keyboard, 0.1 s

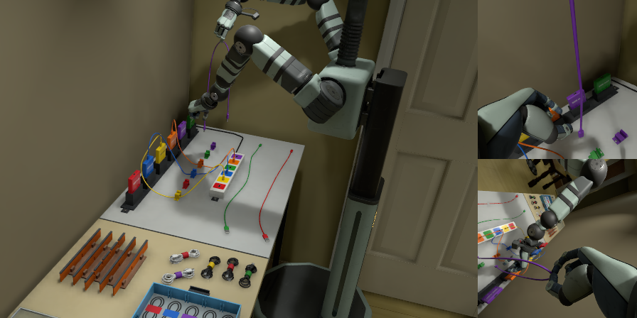R -25 475 1846, -32 94 8, -25 0 -97, 0, tips 16 34 91, 18 44 92, 5 38 53, -9 36 47. L -81 765 1786, 12 89 43, 97 -1 -25, 13, tips 13 -21 104, 13 -58 105, 5 -37 63, -8 -34 56. Base. Camera 945, 4 46 89, 100 -10 0

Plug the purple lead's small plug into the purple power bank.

-
